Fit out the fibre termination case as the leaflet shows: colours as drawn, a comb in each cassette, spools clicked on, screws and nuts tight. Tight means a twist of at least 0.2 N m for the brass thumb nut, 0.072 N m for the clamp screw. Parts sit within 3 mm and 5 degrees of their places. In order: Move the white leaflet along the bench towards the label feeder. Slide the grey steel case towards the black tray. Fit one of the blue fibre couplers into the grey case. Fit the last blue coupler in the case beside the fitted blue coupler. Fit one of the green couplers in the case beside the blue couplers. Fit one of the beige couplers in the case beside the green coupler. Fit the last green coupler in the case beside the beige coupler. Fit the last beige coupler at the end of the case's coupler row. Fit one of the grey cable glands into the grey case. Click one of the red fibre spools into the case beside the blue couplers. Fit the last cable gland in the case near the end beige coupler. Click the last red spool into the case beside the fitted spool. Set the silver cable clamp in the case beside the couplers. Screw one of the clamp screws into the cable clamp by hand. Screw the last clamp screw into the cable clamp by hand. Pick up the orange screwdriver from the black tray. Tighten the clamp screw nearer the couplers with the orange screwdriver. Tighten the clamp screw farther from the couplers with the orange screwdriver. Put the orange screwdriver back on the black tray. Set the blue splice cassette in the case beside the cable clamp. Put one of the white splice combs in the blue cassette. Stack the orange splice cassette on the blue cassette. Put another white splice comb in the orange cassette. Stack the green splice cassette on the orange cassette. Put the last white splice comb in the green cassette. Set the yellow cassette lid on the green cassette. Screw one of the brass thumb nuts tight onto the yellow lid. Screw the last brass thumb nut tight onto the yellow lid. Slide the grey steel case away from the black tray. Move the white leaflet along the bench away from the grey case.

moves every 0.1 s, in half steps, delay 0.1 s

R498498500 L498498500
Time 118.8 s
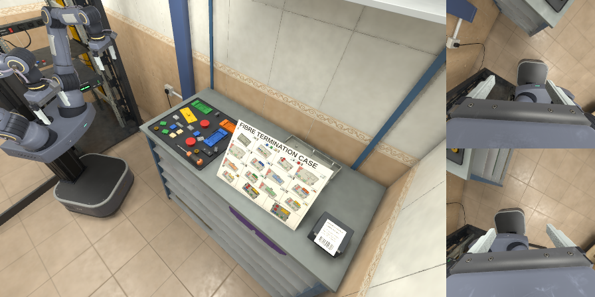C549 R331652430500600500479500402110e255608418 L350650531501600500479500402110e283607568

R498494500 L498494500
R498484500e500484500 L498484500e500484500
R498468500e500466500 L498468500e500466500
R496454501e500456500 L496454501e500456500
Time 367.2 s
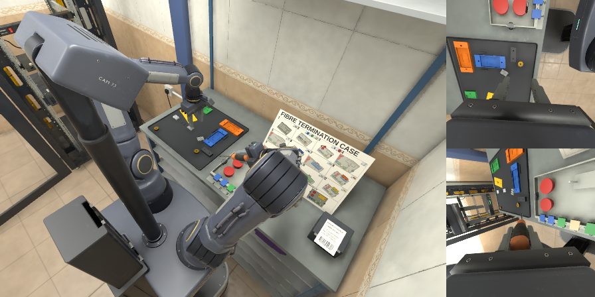C549 R521668388445565552547576455029e525582305 L474666435499600500431500428046e406584405

R529490469473500473500
R527494471473500473500
R524496471473500473500
R523496472473500473500
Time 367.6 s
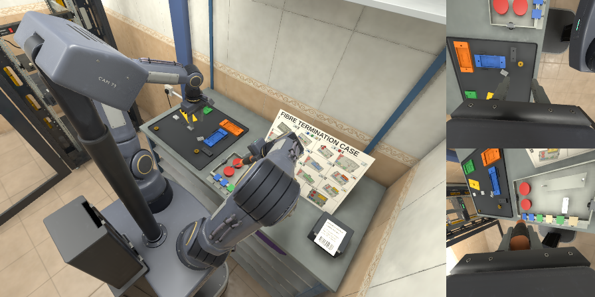C549 R528667382461584537560554441029e520580299 L474666435499600500431500428046e406584405

R524496473475500471500
R523498475475500471500
R522498473472500471500
R522496473473500473500
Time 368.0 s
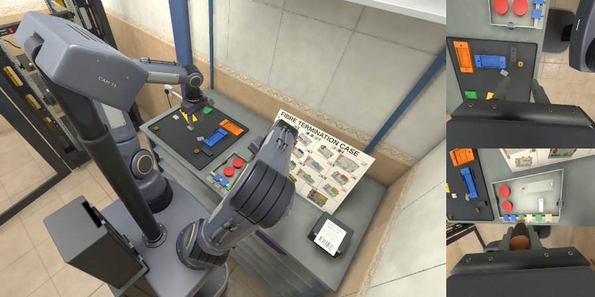C549 R533666377480596519569528433029e517580298 L474666435499600500431500428046e406584405

R522506476475500474500
R519522479478500477500
R511536486485500484500
R503546492e495498530
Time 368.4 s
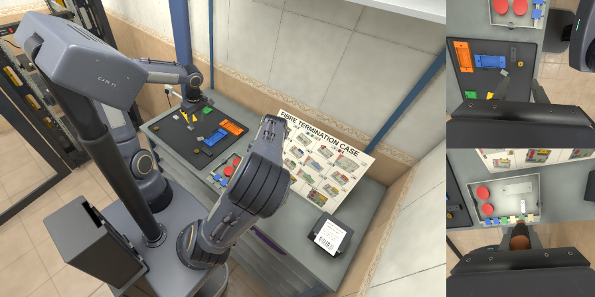C549 R537668373497600504572505431029e516579302 L474666435499600500431500428046e406584405

R499538496499476499500
R500516497500434500500
R500502497501406499500
R499498499501398499500
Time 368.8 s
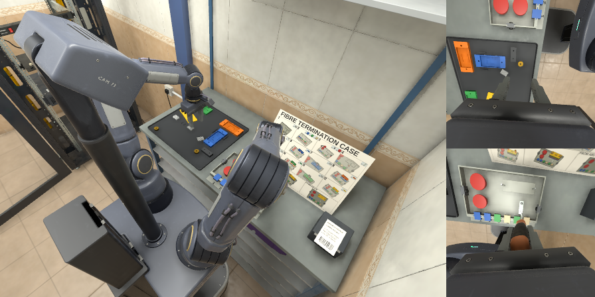C549 R538676372500600500590500457029e517579307 L474666435499600500431500428046e406584405

R497498497500398500500
R499498499500396500500
R499498499500394500500
R499498499500396500500
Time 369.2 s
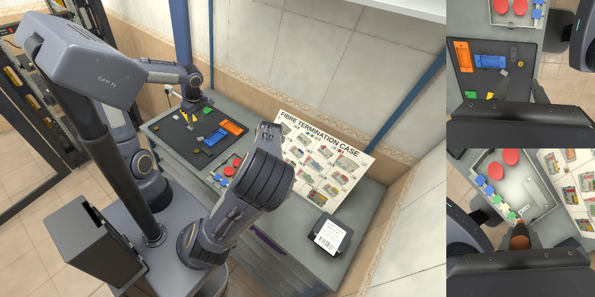C549 R538676372500600500594500533029e519580305 L474666435499600500431500428046e406584405

R499498499501396499500
R499498499501396499500
R500498497500394500500
R500498497500394500500
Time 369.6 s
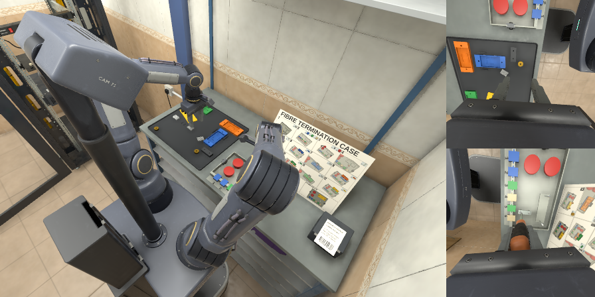C549 R538676372500600500544500590029e521580304 L474666435499600500431500428046e406584405

R499498499500394500500
R499498499501396499500
R499500499501418499500
R499500499500462500500
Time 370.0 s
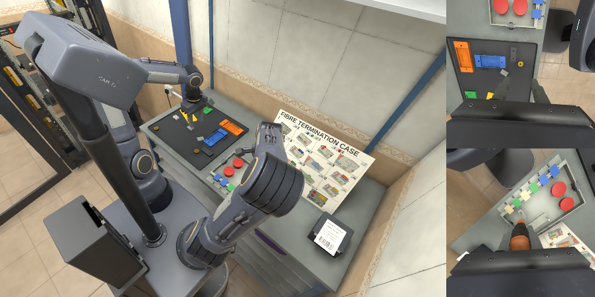C549 R538676372500600501469499595029e523581303 L474666435499600500431500428046e406584405

R499498499500490500500
hold
hold
hold
hold
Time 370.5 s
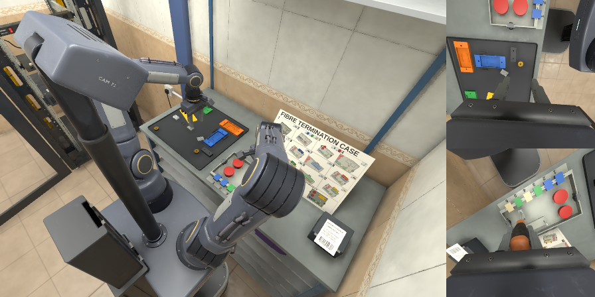C549 R538676372500600501460499592029e523581303 L474666435499600500431500428046e406584405

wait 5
R499502496
R500510492
R502514490
R500514494
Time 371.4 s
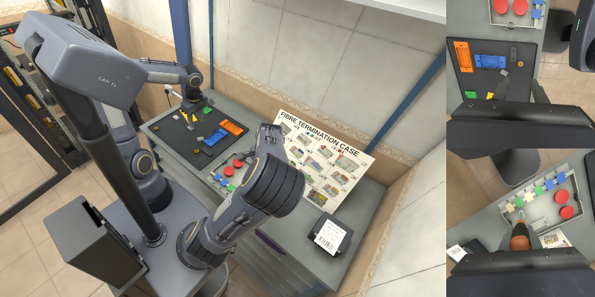C549 R538677371500600501460499592029e523581303 L474666435499600500431500428046e406584405

R499510496500508500500
R497508497500526500500
R497508497499546501500
R496506499499564501500
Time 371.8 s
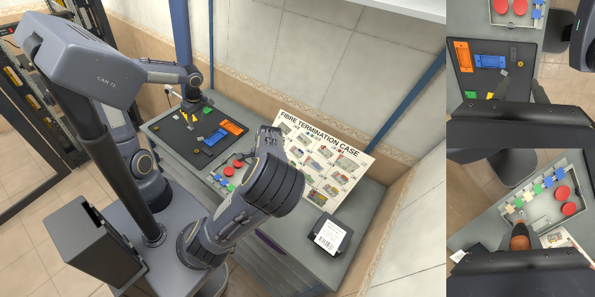C549 R538678371500600501472499596029e523581303 L473666435500600500431500428046e406584405

R496504499500578500500
R494504497500586500500
R496504499500590500500
R496504499500590500500
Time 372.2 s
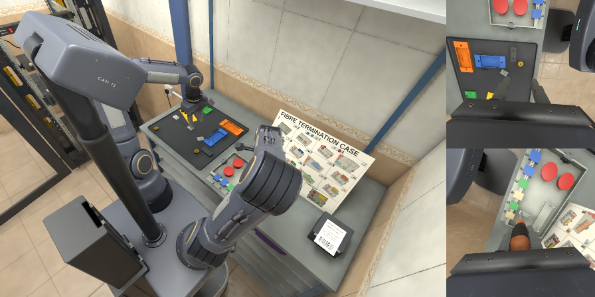C549 R538678371500600501530499595029e522581304 L474666435499600500431500428046e406584405

R496504499499588501500
R497504500499588501500
R497504500500588500500
R496504501500588500500
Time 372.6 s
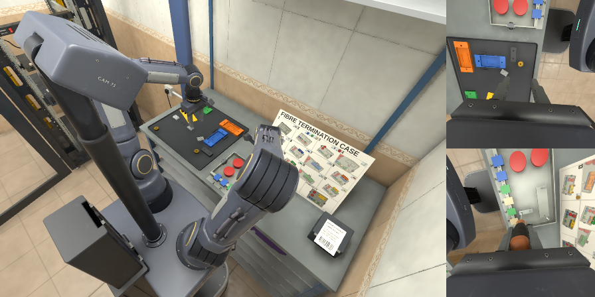C549 R537678371500600500581500558029e521581305 L474666435499600500431500428046e406584405

R497504500500590500500
R499504501501588501500
R499504501501586501500
R499504501500588500500
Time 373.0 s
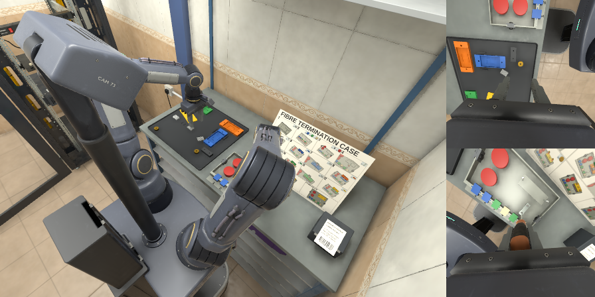C549 R537678372500600501600500496029e519580306 L474666435499600500431500428046e406584405

R499504501500588500500
R500504500500590500500
R500504500501590501500
R503504500501590501500
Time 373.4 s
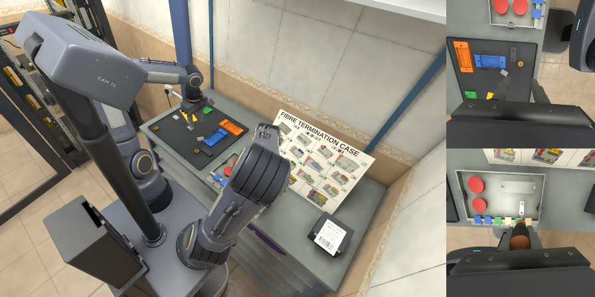C549 R537678373500600500577500436029e518580308 L474666435499600500431500428046e406584405

R501504499500588500500
R501504499500588500500
R501504499500588500500
R501504499500588500500
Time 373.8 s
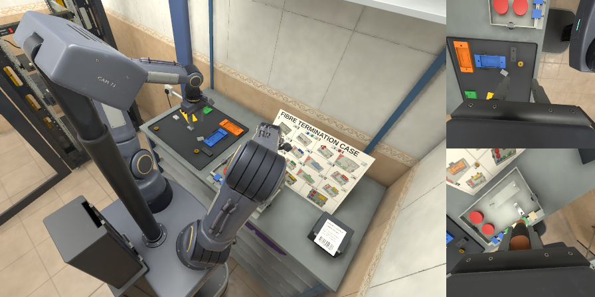C549 R538678373500600500523500403029e516579309 L474666435499600500431500428046e406584405

R503504497500590500500
R501504496500590500500
R501504496501590499500
R501504496501588499500
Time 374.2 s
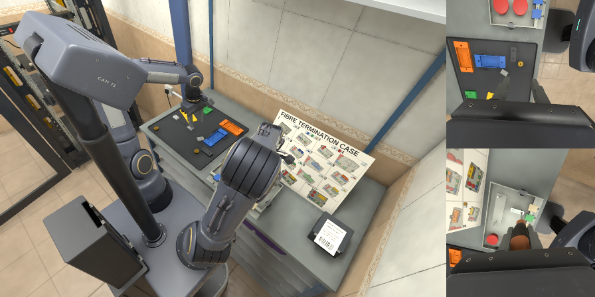C549 R539678373500600500458500409029e514579311 L474666435499600500431500428046e406584405

R501504496500588500500
R501504496500588500500
R499504496500568500500
R499504496501534499500
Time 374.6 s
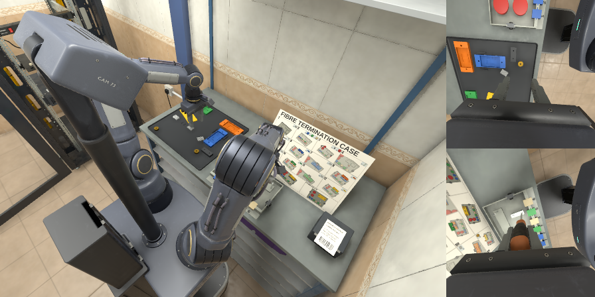C549 R539678372499600500412500452029e511578312 L474666435499600500431500428046e406584405

hold
R500504497500502500500
hold
hold
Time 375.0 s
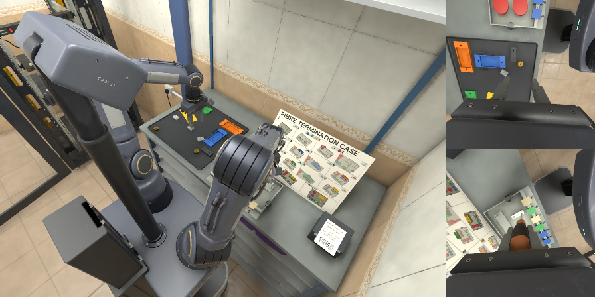C549 R539678372499600500408500460029e511578312 L474666435499600500431500428046e406584405

R499492499
R499488499501494499500
R499490499501462499500
R496496499500428500500
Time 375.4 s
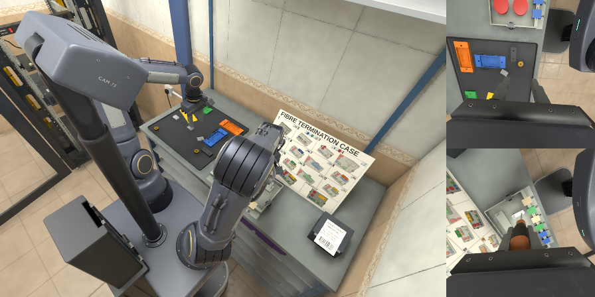C549 R539677372500600501411500455029e511578311 L474666435499600500431500428046e406584405

R497498500500414500500
R499498501500414500500
R497498500500412500500
R494498500500410500500
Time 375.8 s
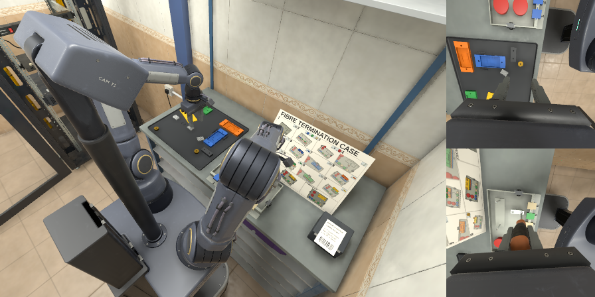C549 R539677373500600500455500411029e513579310 L474666435499600500431500428046e406584405

R494498500500410500500
R496498499500410500500
R497498497501412499500
R496498496501410499500
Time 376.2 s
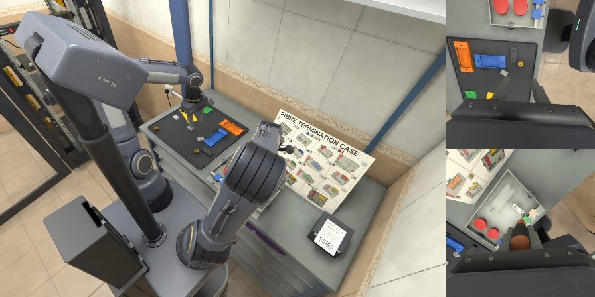C549 R538677373500600500521500402029e516579309 L474666435499600500431500428046e406584405

R494500497500412500500
R497500497500412500500
R497498497500410500500
R496498496500410500500
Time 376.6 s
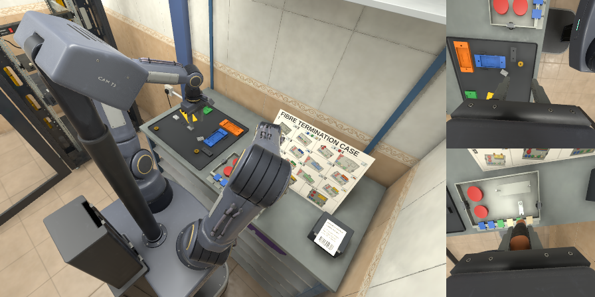C549 R538677373500600501577500436029e518580307 L474666435499600500431500428046e406584405

R497498494500410500500
R497498494500412500500
R497500494500410500500
R499500496501410499500
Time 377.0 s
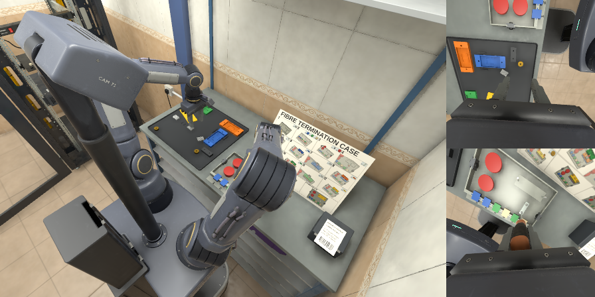C549 R537677372500600500599500490029e520580305 L474666435499600500431500428046e406584405

R500498494501412499500
R500498494500410500500
R501498496500410500500
R501498496501412499500
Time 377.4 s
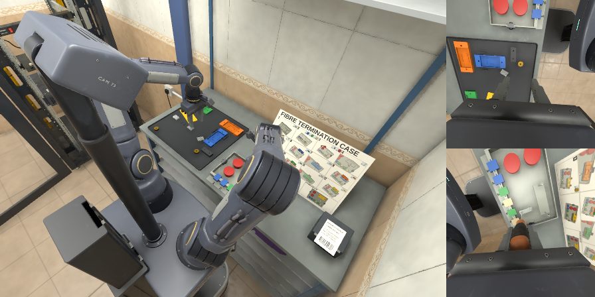C549 R537677371500600500580500561029e521581304 L474666435499600500431500428046e406584405

R501498496501410499500
R501498496500410500500
R501498499500408500500
R501500499501412499500
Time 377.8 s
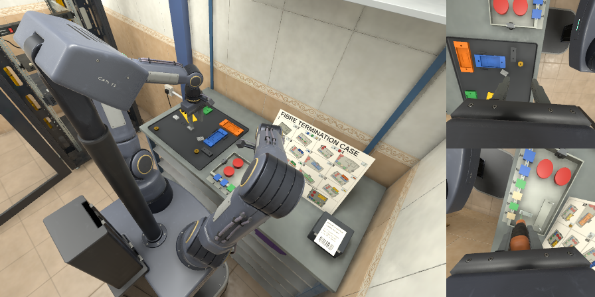C549 R538677371500600500523500597029e523581303 L474666435499600500431500428046e406584405

R501500499501412499500
R501498499500418500500
R501498499500448500500
Re494498503
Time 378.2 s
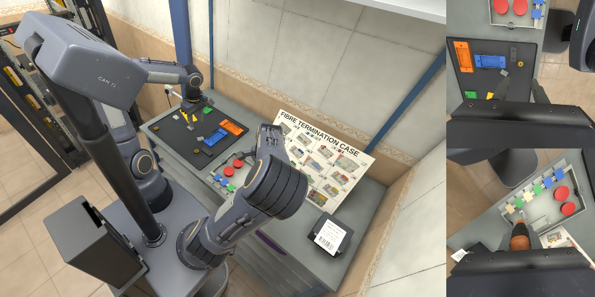C549 R538677371500600500463500593029e524582303 L474666435499600500431500428046e406584405

hold
R499498499500500500500 L499498499
hold
hold
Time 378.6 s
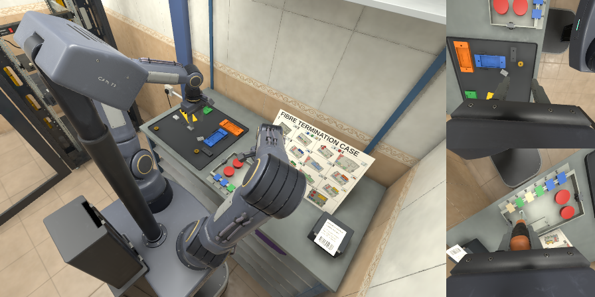C549 R539677371500600500460500592029e524582303 L474666435499600500431500428046e406584405

R499502499
R499506499
R500510497
R500512497500502500500
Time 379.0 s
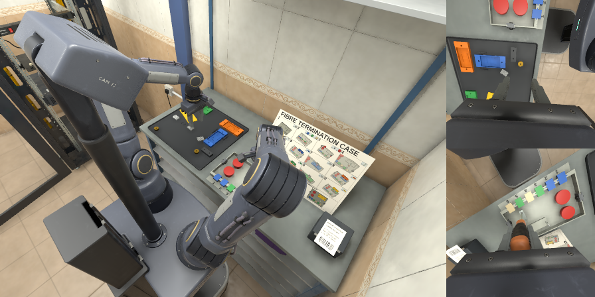C549 R539678371500600500460500592029e524582303 L474666435499600500431500428046e406584405

R499510499500518500500
R497508497499536499500
R497506497500556500500
R497504497500572500500
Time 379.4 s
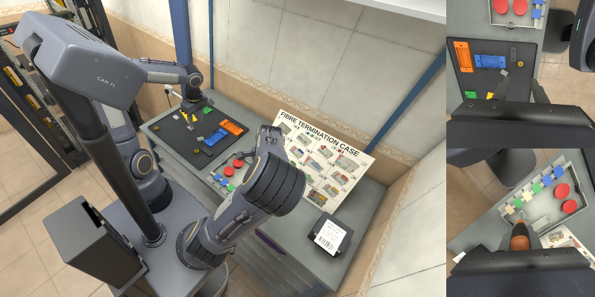C549 R538678371500600500477500597029e524582304 L474666435499600500431500428046e406584405

R496504499500582500500
R496504499500586500500
R496504499500588500500
R496504499500590500500
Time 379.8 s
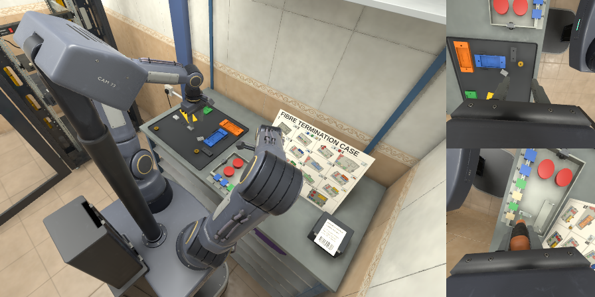C549 R538678371500600501537500593029e523581304 L474666435499600500431500428046e406584405

R497504500500588500500
R497504500500588500500
R496504501500588500500
R497504503500590500500
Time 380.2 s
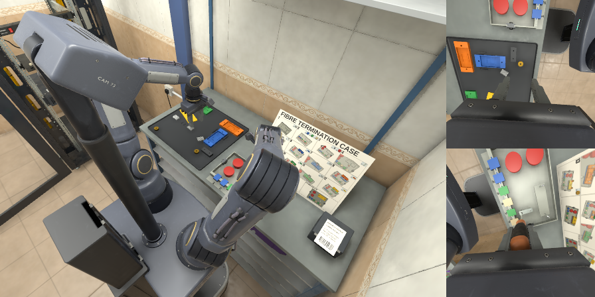C549 R537678371500600501586500551029e521581305 L474666435499600500431500428046e406584405

R499504501500590500500
R499504501500590500500
R499504501500588500500
R501504501501588501500
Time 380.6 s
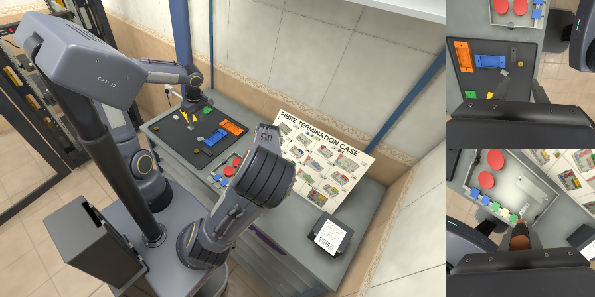C549 R537678372500600500599500489029e520580307 L474666435499600500431500428046e406584405

R501504501501590501500
R500502500501588499500
R500504500501590499500
R503504500501588499500
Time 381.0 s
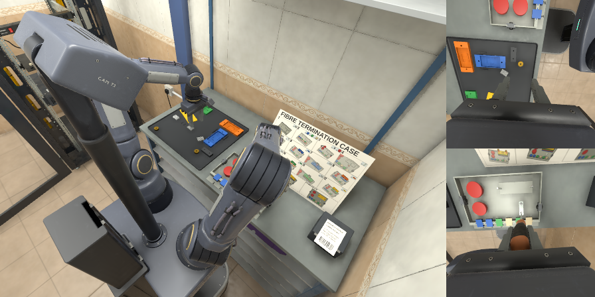C549 R538679373500600500571500430029e518580308 L474666435499600500431500428046e406584405

R503504500500588500500
R503502500500588500500
R501504499501590499500
R503504497501588499500
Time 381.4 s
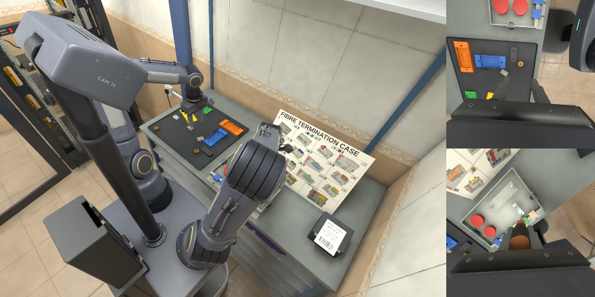C549 R538679373499600500514500401029e516579310 L474666435499600500431500428046e406584405

R503504497501588499500
R503504497501588499500
R503504497501588499500
R501504496501590499500
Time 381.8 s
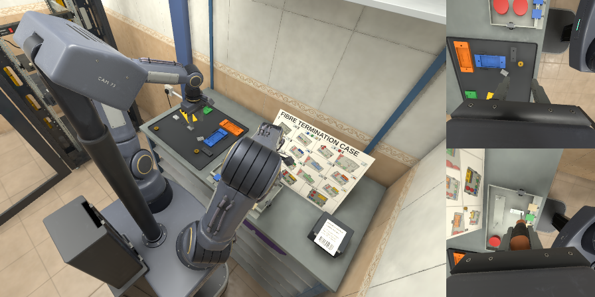C549 R539679373499600500451500413029e514579311 L474666435499600500431500428046e406584405

R501504496501588499500
R501502496501584499500
R500502497501552499500
hold
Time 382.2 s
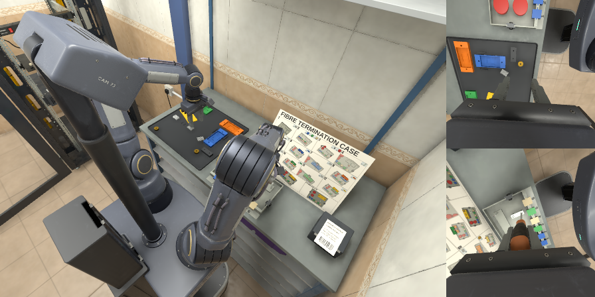C549 R539679372499600500410499456029e512578312 L474666435499600500431500428046e406584405

R501502499501504499500
hold
R499498499500500500500
R499492499
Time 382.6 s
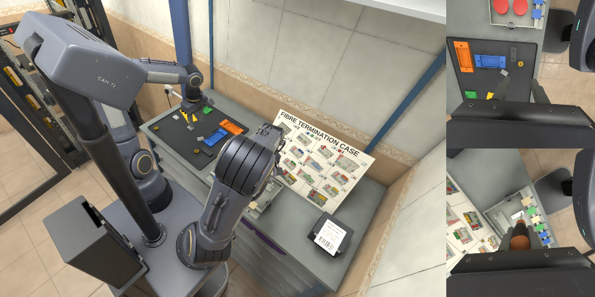C549 R539679372499600500409499460029e511578312 L474666435499600500431500428046e406584405

R499486499500494497500
R499488499501464499500
R497494500500430500500
R499498501500416500500
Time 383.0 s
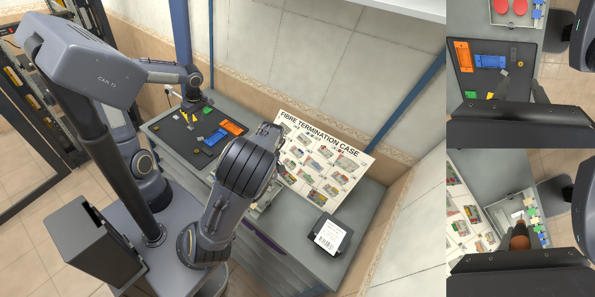C549 R539677372500600501418500443029e512578310 L474666435500600500431500428046e406584405

R499500501500410500500
R497500500500410500500
R496498499501410499500
R496498499501412499500
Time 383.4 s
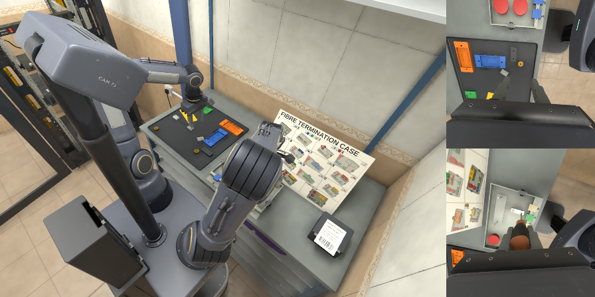C549 R539677373500600500470500404029e514579310 L474666435499600500431500428046e406584405

R496498499500410500500
R496500499500412500500
R496500499500412500500
R496498496500410500500
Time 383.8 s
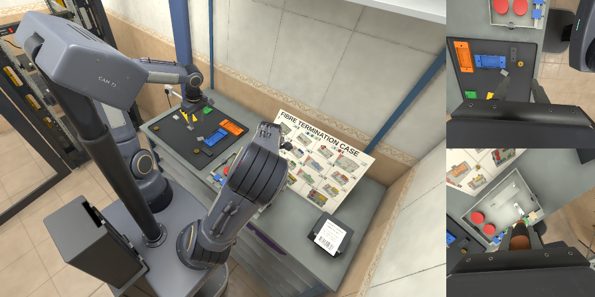C549 R538677373500600501528501404029e517579308 L474666435499600500431500428046e406584405

R496498496500412500500
R496498496500410500500
R497498494500410500500
R497498494500410500500
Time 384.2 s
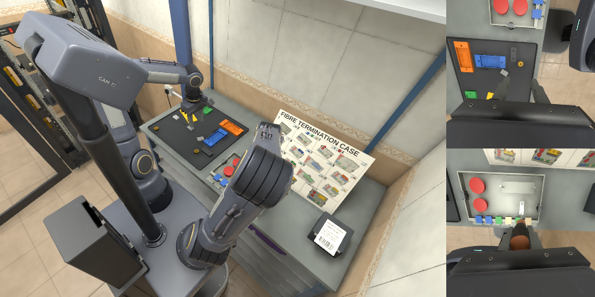C549 R537677373500600500587500450029e519580307 L474666435499600500431500428046e406584405

R497500494500410500500
R499500496501410499500
R499498496501410499500
R500498494500412500500
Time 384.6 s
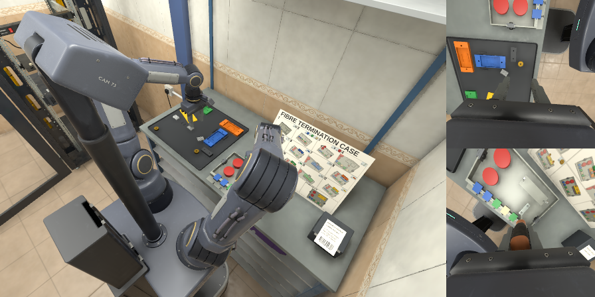C549 R537677372500600501599500515029e520580305 L474666435499600500431500428046e406584405

R500498494500412500500
R501498496500412500500
R501498496501410499500
R500498497501410499500
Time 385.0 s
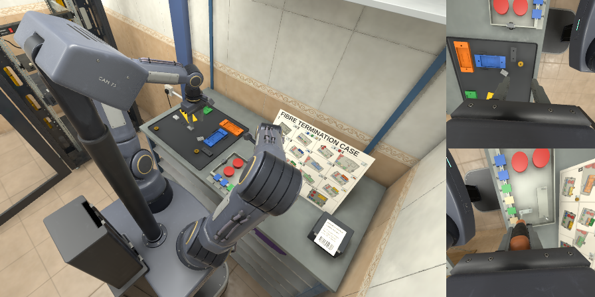C549 R538677371500600500574500567029e522581304 L474666435499600500431500428046e406584405

R500498497500412500500
R501500496500410500500
R503500497501412499500
R501498499501410499500
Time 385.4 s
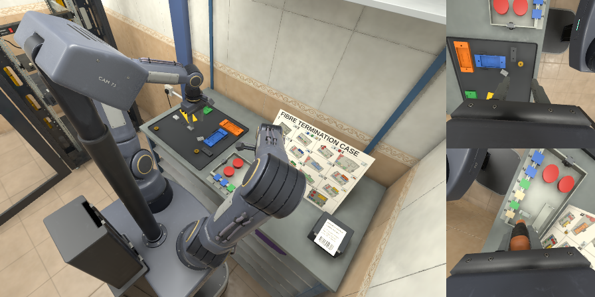C549 R538677371500600500508500600029e523581303 L474666435499600500431500428046e406584405

R501498499500414500500
R501498499500446500500
hold
R499498499500498500500
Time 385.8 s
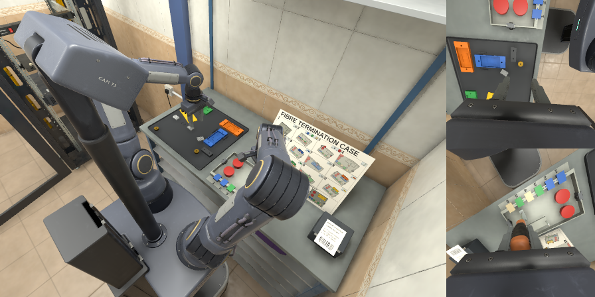C549 R539677371500600500461500592029e525582303 L474666435499600500431500428046e406584405

R499498499500500500500
hold
R500500497
R499504496
R497510497
R499512499
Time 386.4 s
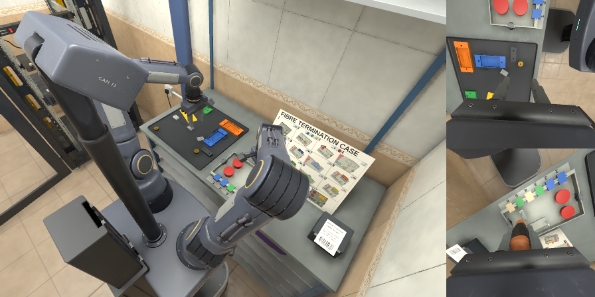C549 R539677371500600500460500592029e525582303 L474666435499600500431500428046e406584405

R499512499500502500500
R499510496499518499500
R499508496499536499500
R499506496500556500500
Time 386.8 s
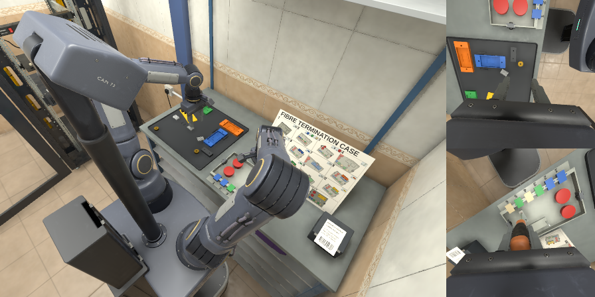C549 R538679371500600501465499594029e525582303 L474666435500600500431500428046e406584405

R497504497500568500500
R500498497500500500500
hold
hold
